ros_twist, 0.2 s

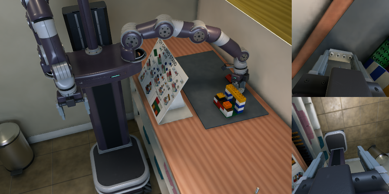R 322 -134 224, 0 0 -100, 0 -100 0, 94. L 229 734 29, 13 7 -99, 48 -88 0, 62. Base. Camera 1152 -14 975, -73 17 -66, 27 96 -6

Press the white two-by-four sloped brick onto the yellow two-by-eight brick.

right_twist: {linear: {x: 0.000, y: 0.000, z: 0.000}, angular: {x: 0.00, y: 0.00, z: 0.00}}
right_gripper: {position: 0.094}
left_twist: {linear: {x: 0.003, y: 0.003, z: 0.000}, angular: {x: 0.00, y: 0.00, z: 0.00}}
left_gripper: {position: 0.052}
cmd_vel: {linear: {x: 0.000, y: 0.000}, angular: {z: 0.00}}
